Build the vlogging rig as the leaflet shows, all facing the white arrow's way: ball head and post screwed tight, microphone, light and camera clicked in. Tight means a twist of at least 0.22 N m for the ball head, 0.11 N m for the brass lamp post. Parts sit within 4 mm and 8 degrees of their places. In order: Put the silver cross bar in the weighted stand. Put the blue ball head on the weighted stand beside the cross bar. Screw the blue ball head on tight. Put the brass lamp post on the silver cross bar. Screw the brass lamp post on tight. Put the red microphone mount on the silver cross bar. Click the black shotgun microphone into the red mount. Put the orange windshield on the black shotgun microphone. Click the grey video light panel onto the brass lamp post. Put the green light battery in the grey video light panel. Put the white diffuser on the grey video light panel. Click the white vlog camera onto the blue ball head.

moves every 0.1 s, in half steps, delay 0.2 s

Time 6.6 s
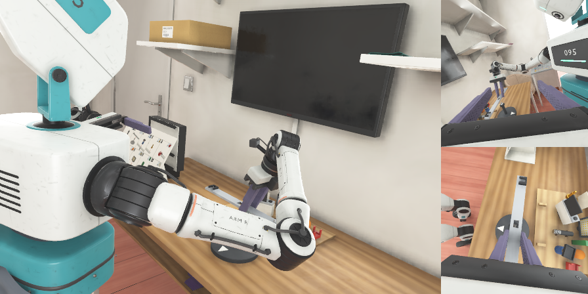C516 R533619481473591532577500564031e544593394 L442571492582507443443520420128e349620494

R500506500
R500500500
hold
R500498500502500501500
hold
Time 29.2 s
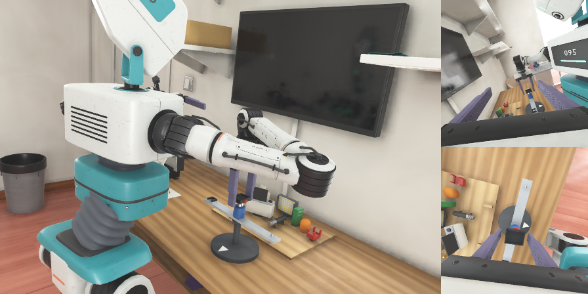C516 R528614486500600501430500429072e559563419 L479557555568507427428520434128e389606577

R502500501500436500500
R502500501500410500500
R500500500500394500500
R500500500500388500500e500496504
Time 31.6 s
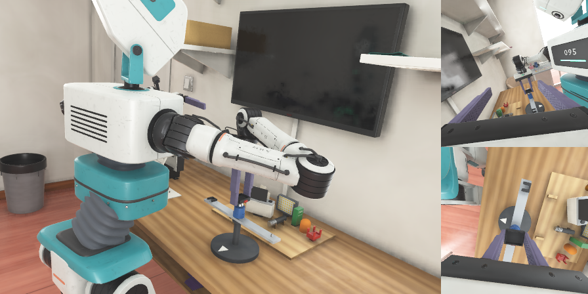C516 R528614486500600499573501568048e559565422 L479557555568507427428520434128e389606576

R502500501500608500500
R502500501501612498500
R502500501501612498500
R502500501501612498500
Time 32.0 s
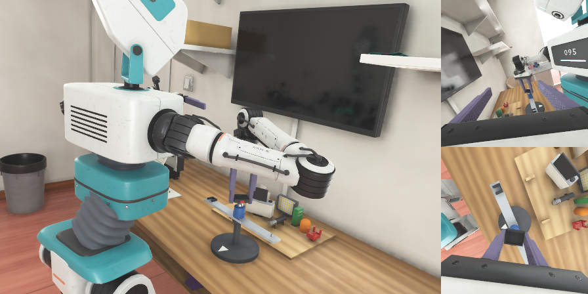C516 R528614486499600499600501504048e559565421 L479557555568507427428520434128e389606576

R500500500501612498500
R500500500501614498500e499492497
R500500500501614498500
R500500500501612498500
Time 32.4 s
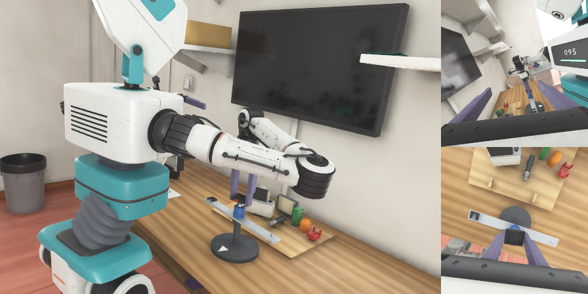C516 R528614486499600499569501428048e559565420 L479557555568507427428520434128e389606576

R500502500499612497500
R500502500499612497500
R500502500498610499500
R500502500498598499500
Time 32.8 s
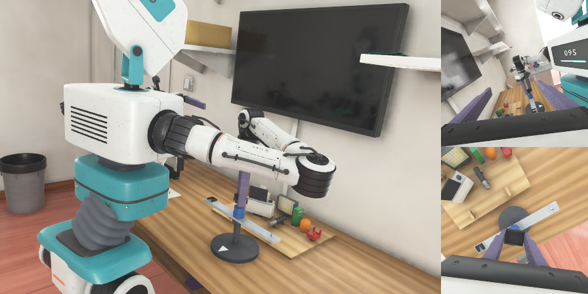C516 R528614486499600501492500400048e559564419 L479556555568507427428520434128e389606577

R499502502498580499500
R499500502498548499500
hold
hold
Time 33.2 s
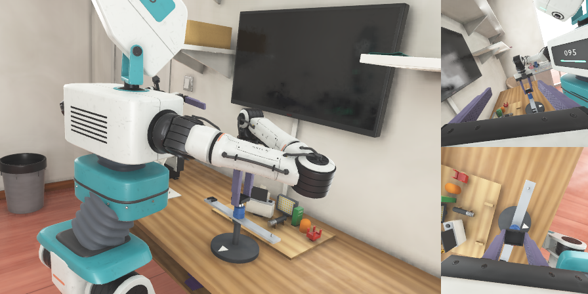C516 R528614486500600501432500427048e558563418 L479557555568507427428520434128e389606577

hold
R500500500500500500500
hold
hold
hold
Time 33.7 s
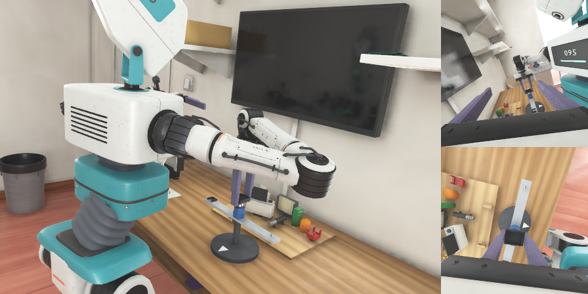C516 R528614486500600501429500429048e558563418 L479557555568507427428520434128e389606577

R499500502500498500524
R499500502498494499500
R499502502498466499500
R500502500500434500500
R500500500500410500500
R502498501500396500500
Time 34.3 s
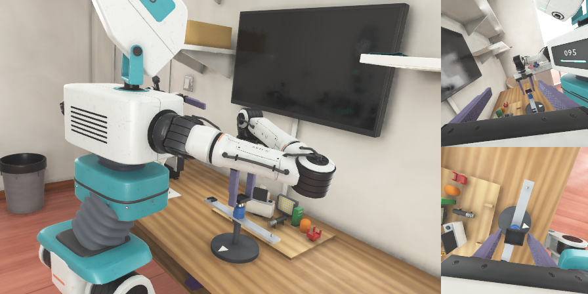C516 R528614486500600500438500422072e559564419 L479557555568507427428520434128e389606577

R501500503500388500500
R500500500500386500500
R500500500500388500500
R500500500500388500500
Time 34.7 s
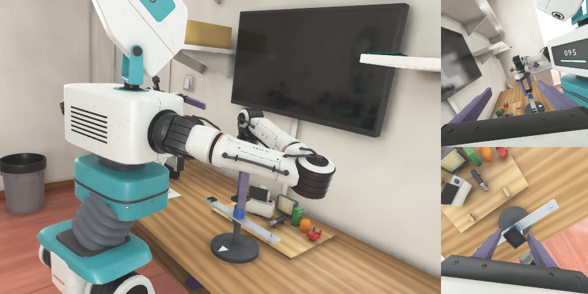C516 R528614486499600500507500400072e559565420 L479557555568507427428520434128e389606577

R500500500500388500500
R500500500500388500500e501498503
R497500501500386500500
R499500502500386500500
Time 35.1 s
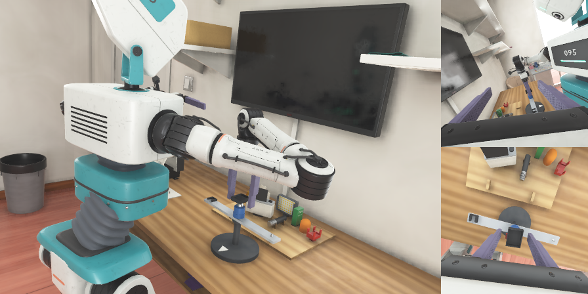C516 R528614486499600499580500439072e559566420 L479557555568507427428520434128e389606577

R500500500499388502500
R500500500499390502500
R498500499500402500500
R498500499500420500460
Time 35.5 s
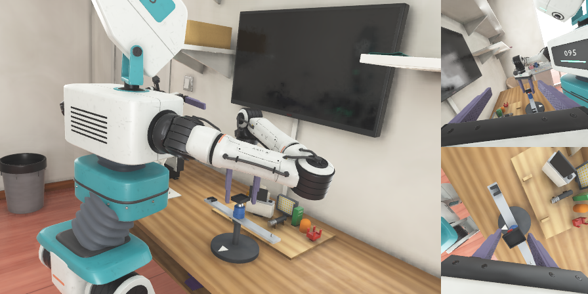C516 R528614486500600499598500520072e559566421 L479557555568507427428520434128e389606577

R500500500500454500460
R500500500500484500460
hold
R500500500500500500460
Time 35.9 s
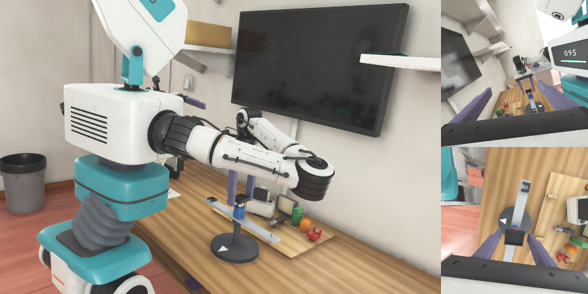C516 R528614486500600499571501571072e559567422 L479557555568507427428520434128e389606577

R500500500500500500460
R502500501500506500490
R502502501500534500490
R502502501500566500490
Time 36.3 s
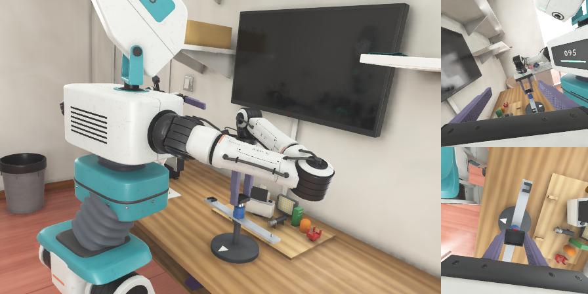C516 R528614486500600499570501571048e559567422 L479557555568507427428520434128e389606577

R502502501500590500500e500490496
R502502501500606500500
R503502499500612500500
R501502498500612500500
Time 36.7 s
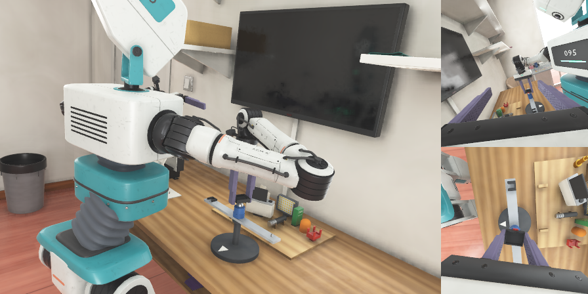C516 R528614486500600499593501536048e559566421 L479557555568507427428520434128e389606577

R501502498500614500500
R500502500500614500500
R500502500500612500500
R498502499500612500500
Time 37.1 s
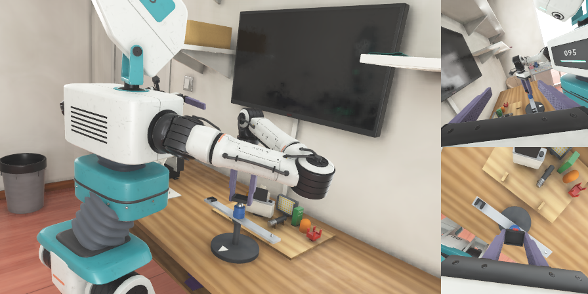C516 R528614486499600499588501453048e559565420 L479557555568507427428520434128e389606577

R498502499500612500500
R498502499500612500500
R498502499498612499500
R497502501498610499500
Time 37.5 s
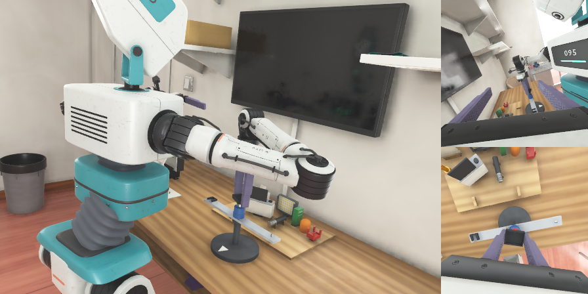C516 R528614486499600500523501403048e559565419 L479557555568507427428520434128e389606577

R497502501498600499500
R497502501498580499524e503494504
R497502501498546499500
R499502502498516499500
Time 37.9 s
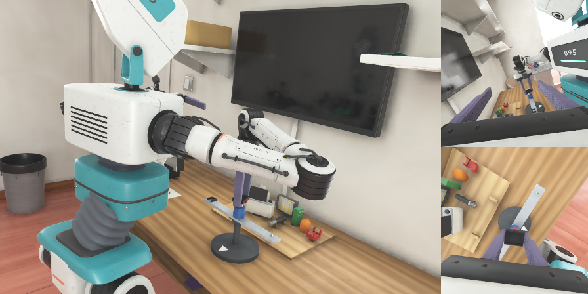C516 R528614486499600501446500416048e558564419 L479557555568507427428520434128e389606577

hold
hold
hold
R500498500500494500500
